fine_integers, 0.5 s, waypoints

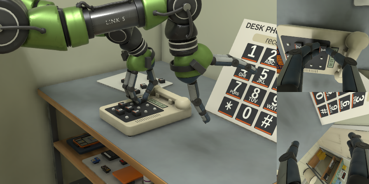R 534 -300 1012, 72 -12 -68, 67 -12 73, 126, tips 0 -75 146, 12 74 147, -12 74 147. L 470 41 892, -3 0 -100, 98 21 -3, 15, tips 0 16 144, 12 -16 146, -12 -16 146. Base. Camera 23 -1002 1339, 36 86 -35, 92 -40 -3
53365,-29990,101153,18618,15596,6836,12610,0,-7493,14555,1151,7372,14670,-1152,7373,14670,46977,4142,89151,-19618,-24249,359,1518,0,1595,14446,1152,-1618,14607,-1151,-1649,14610,0,0,0

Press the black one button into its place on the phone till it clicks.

53386,-29987,101163,18617,15599,6829,12610,0,-7483,14560,1151,7360,14675,-1151,7360,14675,47302,4665,91371,-19855,-24729,202,2194,0,2038,14453,1151,-1918,14607,-1152,-1949,14610,8,8,1
